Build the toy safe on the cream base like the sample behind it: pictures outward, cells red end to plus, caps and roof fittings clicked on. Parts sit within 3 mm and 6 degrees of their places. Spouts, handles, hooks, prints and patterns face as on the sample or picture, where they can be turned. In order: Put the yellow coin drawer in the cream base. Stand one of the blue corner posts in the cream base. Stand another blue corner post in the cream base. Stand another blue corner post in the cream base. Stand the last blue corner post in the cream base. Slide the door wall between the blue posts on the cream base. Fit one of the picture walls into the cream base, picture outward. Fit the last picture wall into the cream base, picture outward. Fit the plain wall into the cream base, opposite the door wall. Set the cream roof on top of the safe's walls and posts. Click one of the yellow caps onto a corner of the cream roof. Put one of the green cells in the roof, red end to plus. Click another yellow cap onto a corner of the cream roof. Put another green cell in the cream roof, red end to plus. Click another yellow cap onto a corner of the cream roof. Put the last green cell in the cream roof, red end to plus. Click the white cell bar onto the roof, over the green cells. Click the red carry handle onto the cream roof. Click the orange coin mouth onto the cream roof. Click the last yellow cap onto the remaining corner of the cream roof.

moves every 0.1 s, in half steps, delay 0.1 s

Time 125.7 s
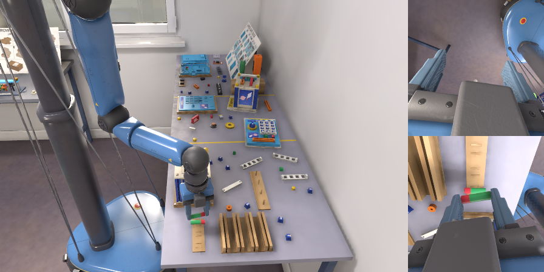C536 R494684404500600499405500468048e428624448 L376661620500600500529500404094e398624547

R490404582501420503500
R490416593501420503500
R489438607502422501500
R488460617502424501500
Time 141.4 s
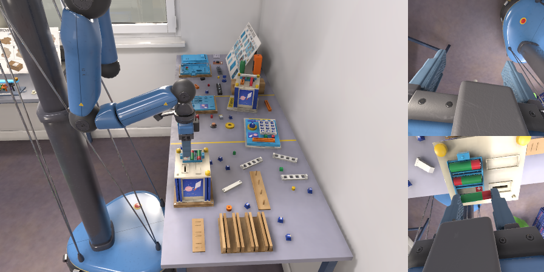C536 R484662453500600499507499400048e407621445 L376661621500600500529500404094e398624547

hold
hold
R502502501
R500512500
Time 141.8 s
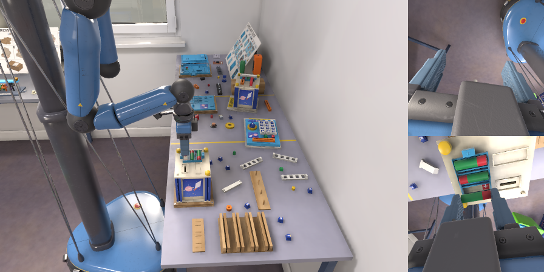C536 R483663455500600500504500400048e406621444 L376661620500600500529500404094e398624547

R498522499
R498522499
R500518500
R500518500
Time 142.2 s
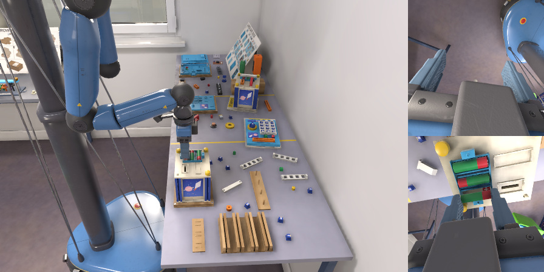C536 R483667455500600500504500400048e405621444 L376661621500600500529500404094e398624547

R500518500
R498520499
R498522499
R498524499
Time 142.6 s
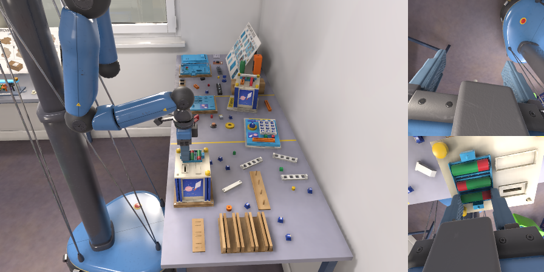C536 R483669455500600500504500400048e405621444 L375661621500600500529500404094e398624547

hold
hold
R498512499
R498506499499500502510
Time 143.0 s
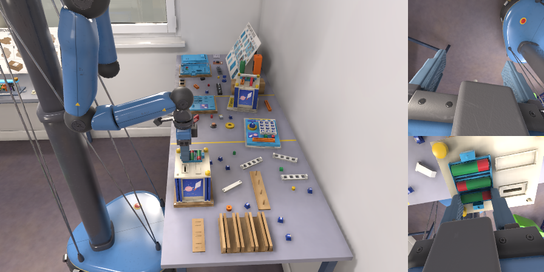C536 R483669455501600500504500400048e405621444 L375661621500600500529500404094e398624547

R498502499
hold
R500502500
R500498500
